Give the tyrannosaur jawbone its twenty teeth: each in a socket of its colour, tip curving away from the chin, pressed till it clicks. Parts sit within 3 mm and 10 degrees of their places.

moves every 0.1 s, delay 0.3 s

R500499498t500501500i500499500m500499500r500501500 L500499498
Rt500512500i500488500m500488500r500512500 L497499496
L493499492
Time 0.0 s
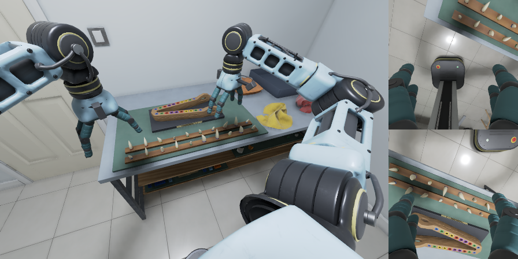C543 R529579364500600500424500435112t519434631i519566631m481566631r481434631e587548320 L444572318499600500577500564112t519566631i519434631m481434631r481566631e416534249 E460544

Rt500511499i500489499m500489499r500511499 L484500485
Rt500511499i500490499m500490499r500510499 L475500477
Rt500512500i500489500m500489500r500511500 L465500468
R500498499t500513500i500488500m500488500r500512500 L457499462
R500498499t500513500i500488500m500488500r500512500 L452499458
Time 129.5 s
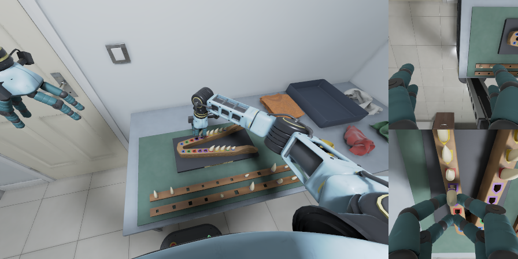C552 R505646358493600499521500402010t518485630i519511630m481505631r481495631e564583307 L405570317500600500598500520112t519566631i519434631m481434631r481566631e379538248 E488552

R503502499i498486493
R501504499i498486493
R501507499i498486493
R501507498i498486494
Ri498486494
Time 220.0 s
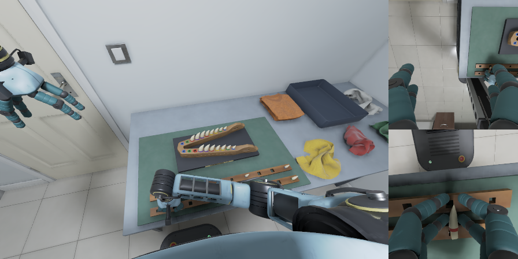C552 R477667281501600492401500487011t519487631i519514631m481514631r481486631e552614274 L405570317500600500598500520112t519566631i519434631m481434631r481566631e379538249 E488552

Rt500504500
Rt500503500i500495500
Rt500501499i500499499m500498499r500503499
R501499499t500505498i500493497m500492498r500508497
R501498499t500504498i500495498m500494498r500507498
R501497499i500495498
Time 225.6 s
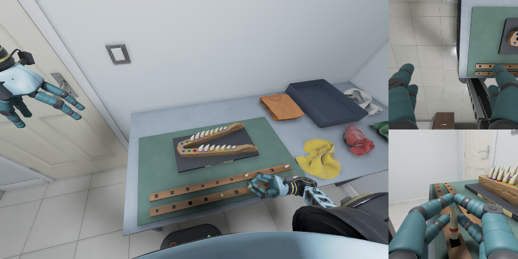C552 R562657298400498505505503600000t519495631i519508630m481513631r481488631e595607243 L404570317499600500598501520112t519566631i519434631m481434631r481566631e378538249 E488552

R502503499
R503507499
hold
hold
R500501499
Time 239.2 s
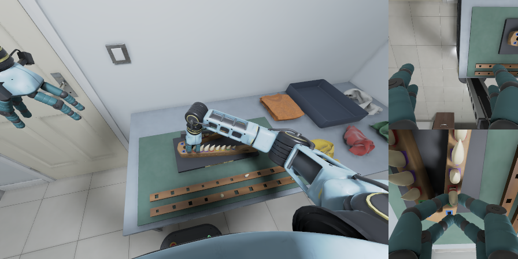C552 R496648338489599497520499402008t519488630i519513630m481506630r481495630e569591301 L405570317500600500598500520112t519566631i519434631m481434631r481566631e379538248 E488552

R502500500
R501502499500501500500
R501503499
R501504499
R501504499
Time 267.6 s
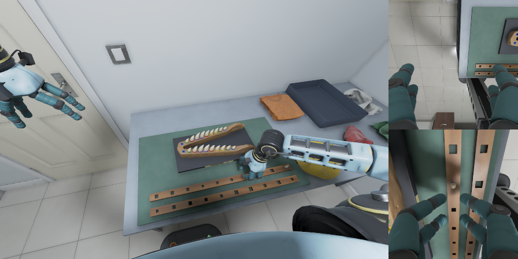C552 R557652311493600499521500402019t519482631i519518631m481518631r481482631e618567272 L405570317499600500598501520112t519566631i519434631m481434631r481566631e378539249 E488552

hold
hold
R500513499500503500500
R501526499500505500500t500502500i500498500m500497500r500503500
R501532499i500495499m500495499r500504499
R500528499i500498500m500498500r500502500
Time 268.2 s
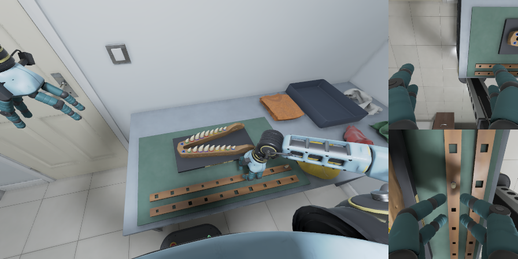C552 R557653311493600499521500402019t519482631i519518631m481518631r481482631e618567272 L405570317499600500598501520112t519566631i519434631m481434631r481566631e378539249 E488552

R500520499t500503500i500495499m500496499r500504499
R500513498t500503501i500496501m500497501r500503501
Rt500504501m500496501r500503501
R500502499t500504500i500496501m500497501r500503501
Rt500506500i500495500m500495500r500504500
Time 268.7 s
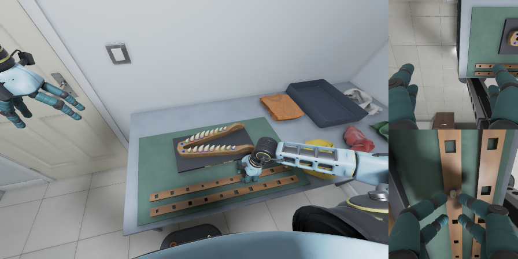C552 R557664311493600499517500401014t519485631i519514631m481515630r481485630e616573273 L405570317499600500598501520112t519566631i519434631m481434631r481566631e378539249 E488552

Rt500501500i500499500m500494500r500505500
Ri500499499m500494500r500505500
Rr500505500
Rt500504499i500495498m500498499r500502499
Rt500508497i500489496m500492496r500507496
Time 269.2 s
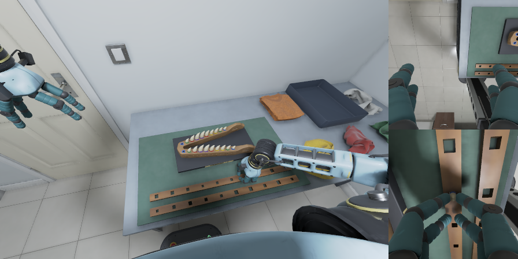C552 R557666311493600499517500401006t519489632i519511632m481509631r481490631e616574273 L405570317499600500598501520112t519566631i519434631m481434631r481566631e378539249 E488552

Rt500512495i500483493m500486492r500513493
R500498499t500512494i500481491m500485491r500515492
R500491499m500485492
R499481500t500511495
R491464504
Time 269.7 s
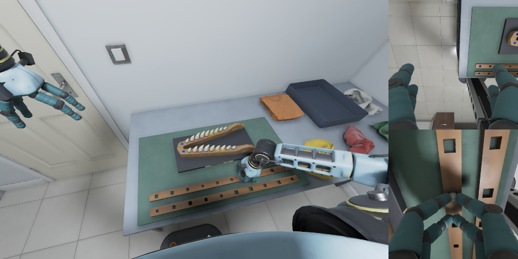C552 R557666311493600499517500401004t519490631i519510631m481505631r481493630e616574273 L405570317499600500598501520112t519566631i519434631m481434631r481566631e378539249 E488552

R480449509
R460438518
R442434526499499500500
R428437533499498500500
R422444537e438530558
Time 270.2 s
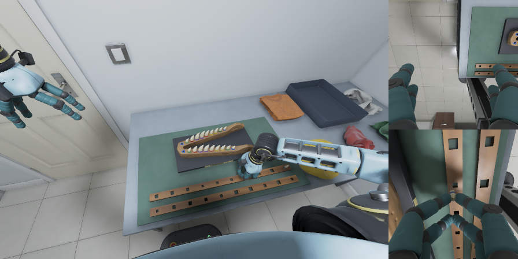C552 R554655313493600499517500401003t519491631i519510631m481505630r481494630e616571274 L405570317499600500598501520112t519566631i519434631m481434631r481566631e378539249 E488552

R419461538500498500500e427523558
R418479537
R418501536501498500500
R418519536501498501500
R421537535501498501500
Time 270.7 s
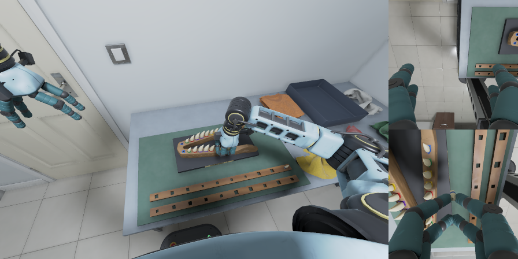C552 R525630327493600498518499402003t519491631i519510631m481505630r481494630e597581293 L405570317499600500598501520112t519566631i519434631m481434631r481566631e378538249 E488552

R426546532501498501500
R443543525
R460533517
R480519509
hold
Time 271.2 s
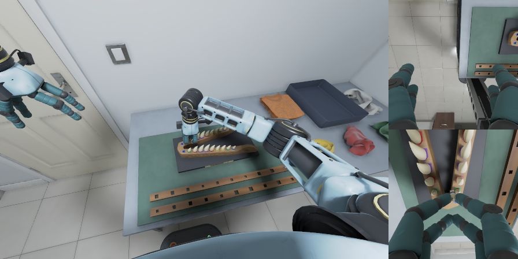C552 R490639343494600496521498402003t519491631i519510631m481505630r481494630e560585306 L405570317499600500598501520112t519566631i519434631m481434631r481566631e379538248 E488552

hold
hold
R501500499501500500500
hold
R501500500500503500500
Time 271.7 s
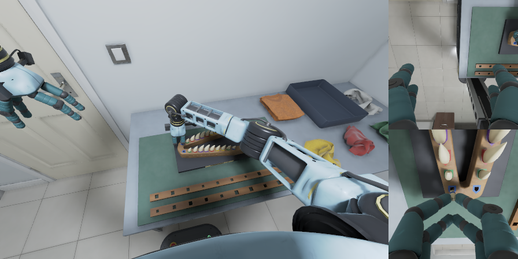C552 R480647348493600498522499402003t519491631i519510631m481505630r481494630e547585305 L405570317499600500598501520112t519566631i519434631m481434631r481566631e379538248 E488552

R503500501499507500500
R503501501498507500500
R502502500
R501505500
R501508499
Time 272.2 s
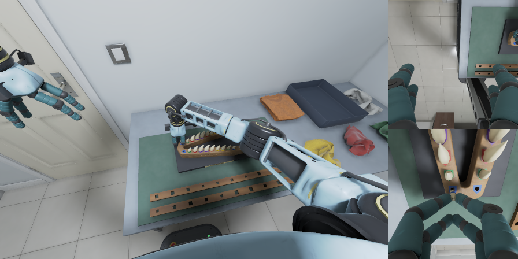C552 R480647348493600498519499402003t519491631i519510631m481505630r481494630e547585305 L405570317500600500598500520112t519566631i519434631m481434631r481566631e379539248 E488552

hold
hold
hold
hold
hold
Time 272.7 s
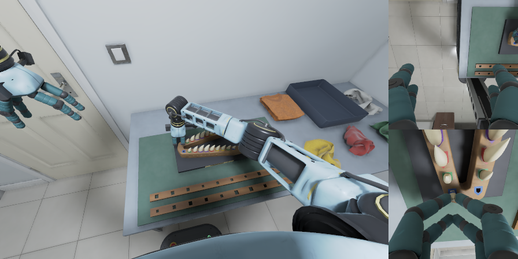C552 R480650348493600497515498401003t519491631i519510631m481505630r481494630e546585305 L405570317500600500598500520112t519566631i519434631m481434631r481566631e379538248 E488552

hold
R502499499
hold
hold
hold
R502503499t500516492i500473484m500478486r500522487
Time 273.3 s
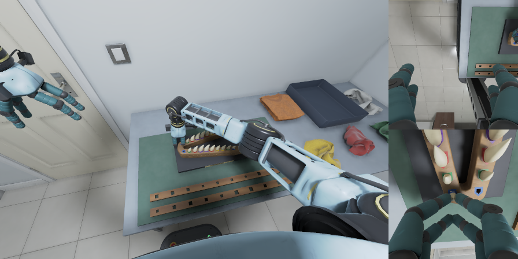C552 R480650348493600497515498401003t519491631i519510631m481505630r481494630e546586305 L405570317500600500598500520112t519566631i519434631m481434631r481566631e379538248 E488552

R502506499t500521488i500466477m500471479r500529480
R502510499t500522488m500470479
R501512499r500529480
R502514499
R502516499
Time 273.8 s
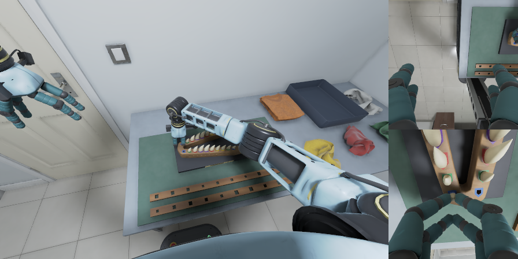C552 R481651348493600497515498401002t519491630i519509631m481504630r481494630e546586305 L405570317500600500598500520112t519566631i519434631m481434631r481566631e379538248 E488552

R502515499
R502513499500500500500
R502506499
R503498499
R503496499
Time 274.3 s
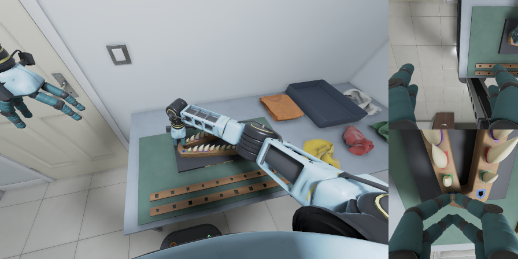C551 R480653350494600498515499401002t519491630i519508630m481504630r481494630e544586306 L405570317500600500598500520112t519566631i519434631m481434631r481566631e379539250 E488552

R502496499
hold
hold
hold
hold
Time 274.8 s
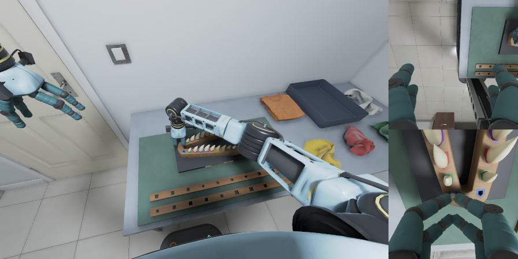C552 R481652348494600497515498401002t519491630i519509631m481504630r481494630e545586304 L405570317500600500598500520112t519566631i519434631m481434631r481566631e379538248 E488552

R501499499
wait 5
Rm500471479r500528480
Rm500472479r500527480
Rt500521488i500468479m500474480r500526481
Rt500511495i500484492m500488492r500512492
R502499499t500499500i500501500m500504500r500496500
Rt500498500i500502500m500506501r500494501
Rt500496500i500504500m500508501r500492501
R502499499m500505501r500495501
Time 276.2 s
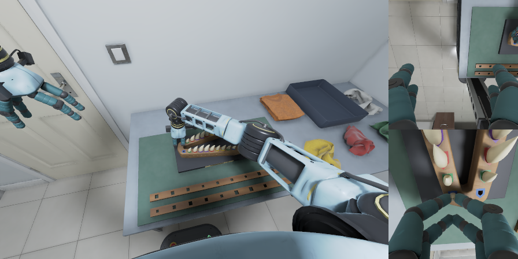C552 R480652348494600497515498401002t519491630i519509631m481504629r481494629e545586305 L405570317500600500598500520112t519566631i519434631m481434631r481566631e379538248 E488552

R502499499i500501500m500502500r500498500
R503492499t500497500i500504500m500506500r500495500
R504480498m500506500
R512466497m500506501r500496501
R524456494
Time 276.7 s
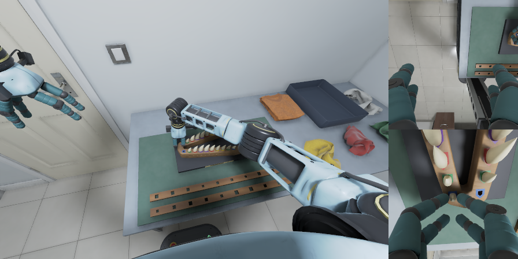C552 R481652349494600497515498401011t519486631i519513631m481512630r481487630e545586305 L405570317500600500598500520112t519566631i519434631m481434631r481566631e379538248 E488552

R542461491
R560473488500499500500t500499500
R575488484m500499500
R585496482499498500500r500501500
R589499481
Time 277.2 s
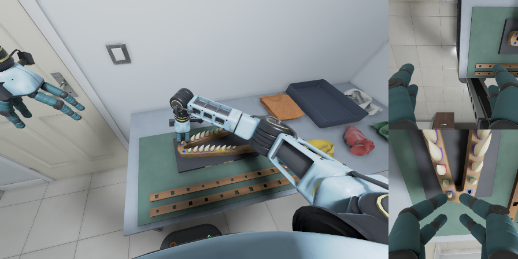C552 R488638347493600498515499401017t519484631i519517631m481518631r481482631e557584307 L405570317500600500598500520112t519566631i519434631m481434631r481566631e379538248 E488552

R591499481
R591500480499499499500
R591500480
R591500480500498499500
R591499481
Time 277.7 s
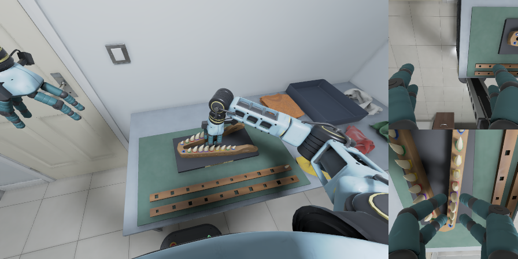C552 R522635340493600498517500401018t519483631i519517631m481517631r481483631e590582298 L405570317500600500598500520112t519566631i519434631m481434631r481566631e378539248 E488552

R591499481500498500500
R591499481
R589504480
R588510481500499499500
R581522482
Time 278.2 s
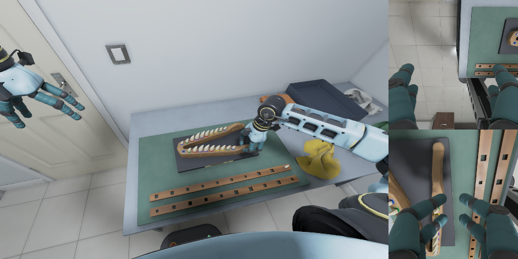C552 R561635332493600499519500402018t519483631i519517631m481517631r481483631e616566277 L405570317500600500598500520112t519566631i519434631m481434631r481566631e378539249 E488552

R572535485500499499500
R556539488
R539535491500499499500
R522523494
R509511496
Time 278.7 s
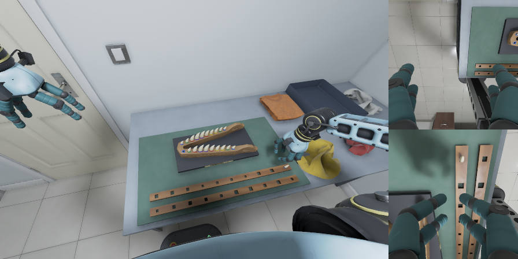C552 R598642325493600499520500402018t519483631i519517631m481517631r481483631e623548264 L404570317500600500598500520112t519566631i519434631m481434631r481566631e378539249 E488552

hold
hold
hold
hold
hold
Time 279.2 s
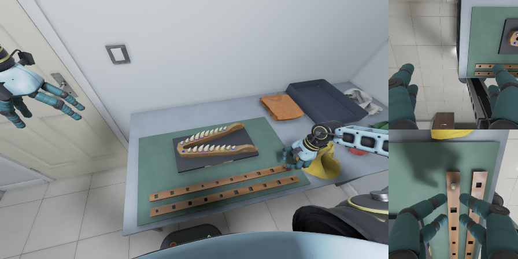C552 R608652323493600498521500402018t519483631i519517631m481517631r481483631e623550264 L404570317499600500598501520112t519566631i519434631m481434631r481566631e378539249 E488552

hold
R498500499
R497500499
hold
R499499499
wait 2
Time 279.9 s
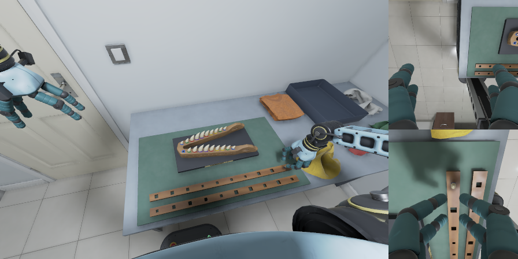C552 R608652323493600499521500402018t519483631i519517631m481517631r481483631e623550264 L404570317499600500598501520112t519566631i519434631m481434631r481566631e378539249 E488552

R500513499500502500500
R500526499500504500500
R500533499t500503499i500494498m500494498r500505498
R500529499t500502500i500499500m500498500r500502500
R500521499t500503499i500495498m500495498r500505498
R500513498t500502501i500497501m500497501r500502501
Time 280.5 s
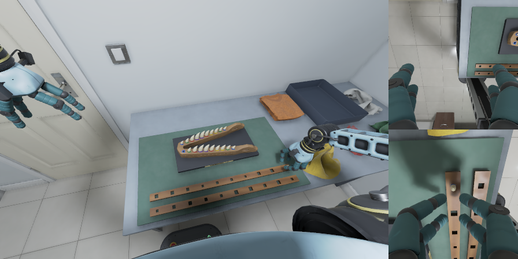C552 R608658323493600498518500402018t519483631i519517631m481517631r481483631e622553265 L405570317499600500598501520112t519566631i519434631m481434631r481566631e378539249 E488552

Rt500503501r500503501
R500502499t500503501i500498501m500498501
Rt500505500i500496500m500496500r500504500
Rt500505500i500495500m500495500r500505500
Rt500500499i500501500m500495500r500505500
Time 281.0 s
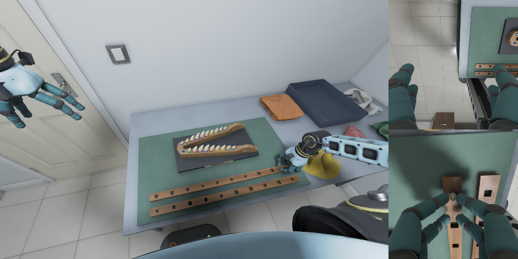C552 R608665323493600498518500402008t519487631i519512631m481512631r481488631e621559267 L405570317499600500598501520112t519566631i519434631m481434631r481566631e378539249 E488552

Rt500499499i500500499m500495500r500504500
Rt500503499i500495498m500498499r500502499
Rt500508498i500489496m500493496r500507496
Rt500512496i500484493m500487493r500513493
R499498499t500512495i500482492m500486492r500515492
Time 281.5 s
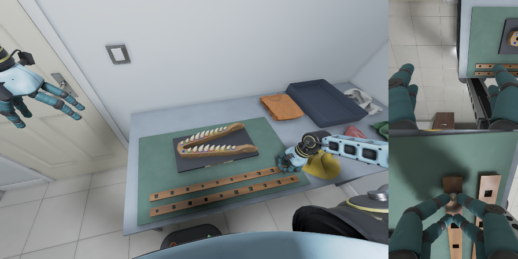C552 R608666323493600499518500402007t519488631i519512631m481506631r481492631e621559268 L404570317499600500598501520112t519566631i519434631m481434631r481566631e378539249 E488552

R500490499r500514493
R499479499
R494462500
R485447500
R469437502
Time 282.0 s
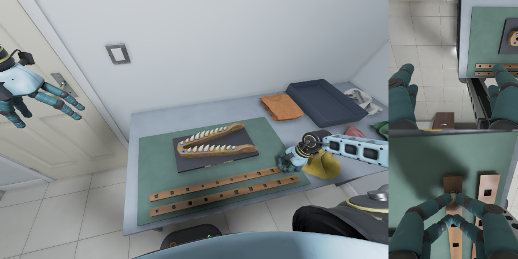C552 R608664323493600499518500402003t519491631i519510631m481505630r481494630e621558267 L404570317499600500598501520112t519566631i519434631m481434631r481566631e378539249 E488552

R453435504
R436443507500499501500
R423455508
R416472509
R412486509
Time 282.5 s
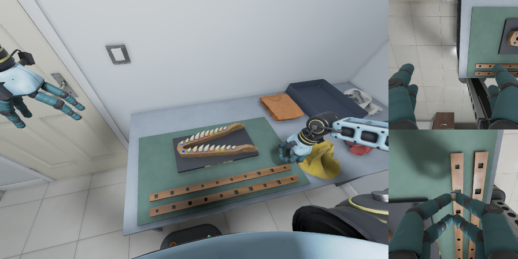C552 R596640324494600499518500402003t519491631i519510631m481505630r481494630e623546263 L404570317499600500598501520112t519566631i519434631m481434631r481566631e378539249 E488552

R411495510500499500500e475560545
R411498510
R411499510
R411499509500499501500
R411499508
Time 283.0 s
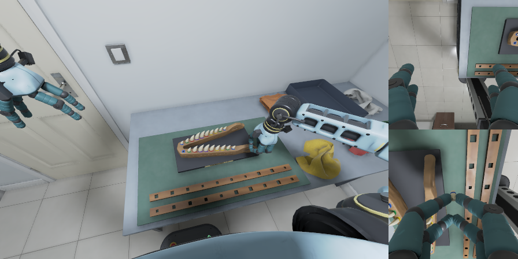C552 R560631328494600499519500402003t519491631i519510631m481505630r481494630e619561273 L404570317499600500598501520112t519566631i519434631m481434631r481566631e378538249 E488552

R411499508501499501500
R412499508
R412500508501499501500
R416506508
R422514507501499501500
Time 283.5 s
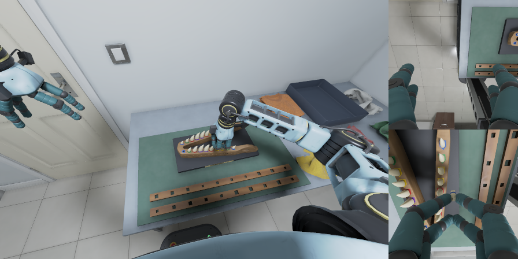C552 R521631333494600498520499402003t519491631i519510631m481505630r481494630e595582295 L405570317499600500598501520112t519566631i519434631m481434631r481566631e379538249 E488552

R437527505501499501500
R452538504501499501500
R472539502
R486532501
R497519500
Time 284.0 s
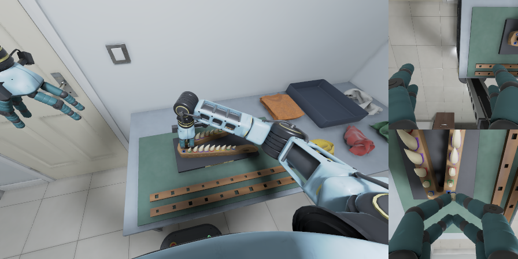C552 R490635336494600498522499402003t519491631i519510631m481505630r481494630e563586305 L405570317499600500598501520112t519566631i519434631m481434631r481566631e379538248 E488552

hold
hold
hold
R501500500
hold
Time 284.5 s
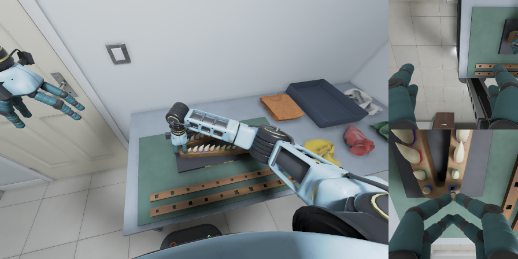C552 R482647337494600499522500403003t519491631i519510631m481505630r481494630e555589304 L405570317499600500598501520112t519566631i519434631m481434631r481566631e379538248 E488552

hold
hold
hold
R502499499
R503499499
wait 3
R502500500499503500500
